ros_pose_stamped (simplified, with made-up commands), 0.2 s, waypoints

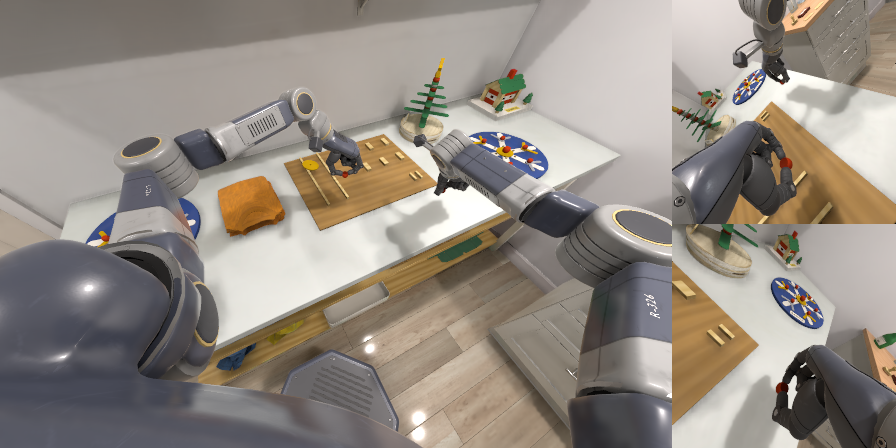R 696 -119 77, 0 0 -100, 83 -56 0, 5, tips 17 32 107, 18 60 108, 6 46 63, -10 43 56, -22 42 51. L 604 179 132, 0 0 -100, -50 87 0, 5, tips 18 -32 106, 18 -60 108, 7 -45 63, -10 -43 55, -22 -42 51. Base. Head 20 53. Camera 105 26 584, 56 20 -80, 34 -94 0
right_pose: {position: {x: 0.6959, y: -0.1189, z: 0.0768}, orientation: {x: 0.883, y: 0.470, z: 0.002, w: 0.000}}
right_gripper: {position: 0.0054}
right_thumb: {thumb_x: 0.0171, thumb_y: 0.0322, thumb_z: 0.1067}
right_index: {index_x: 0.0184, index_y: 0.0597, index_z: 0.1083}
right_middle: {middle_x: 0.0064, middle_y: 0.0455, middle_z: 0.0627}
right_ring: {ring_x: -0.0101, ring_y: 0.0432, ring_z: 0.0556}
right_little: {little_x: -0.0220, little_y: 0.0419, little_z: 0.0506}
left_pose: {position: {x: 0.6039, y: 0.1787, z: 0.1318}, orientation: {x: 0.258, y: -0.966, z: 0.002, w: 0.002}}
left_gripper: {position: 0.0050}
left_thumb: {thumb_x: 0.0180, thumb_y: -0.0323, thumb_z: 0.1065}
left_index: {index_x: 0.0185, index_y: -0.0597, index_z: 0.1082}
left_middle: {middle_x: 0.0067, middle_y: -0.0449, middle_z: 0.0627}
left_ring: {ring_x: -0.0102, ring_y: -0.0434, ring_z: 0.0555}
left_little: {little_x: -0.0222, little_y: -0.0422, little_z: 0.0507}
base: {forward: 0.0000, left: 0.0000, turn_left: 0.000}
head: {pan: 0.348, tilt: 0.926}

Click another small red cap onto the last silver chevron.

right_pose: {position: {x: 0.6959, y: -0.1191, z: 0.0769}, orientation: {x: 0.883, y: 0.470, z: 0.002, w: 0.000}}
right_gripper: {position: 0.0000}
right_thumb: {thumb_x: 0.0166, thumb_y: 0.0353, thumb_z: 0.1046}
right_index: {index_x: 0.0195, index_y: 0.0536, index_z: 0.1047}
right_middle: {middle_x: 0.0064, middle_y: 0.0451, middle_z: 0.0631}
right_ring: {ring_x: -0.0102, ring_y: 0.0435, ring_z: 0.0555}
right_little: {little_x: -0.0214, little_y: 0.0414, little_z: 0.0509}
left_pose: {position: {x: 0.6039, y: 0.1787, z: 0.1320}, orientation: {x: 0.258, y: -0.966, z: 0.002, w: 0.002}}
left_gripper: {position: 0.0000}
left_thumb: {thumb_x: 0.0184, thumb_y: -0.0360, thumb_z: 0.1037}
left_index: {index_x: 0.0194, index_y: -0.0537, index_z: 0.1054}
left_ring: {ring_x: -0.0103, ring_y: -0.0437, ring_z: 0.0552}
left_little: {little_x: -0.0219, little_y: -0.0422, little_z: 0.0509}
base: {forward: -0.0005, left: 0.0000, turn_left: 0.003}
head: {pan: 0.345, tilt: 0.926}
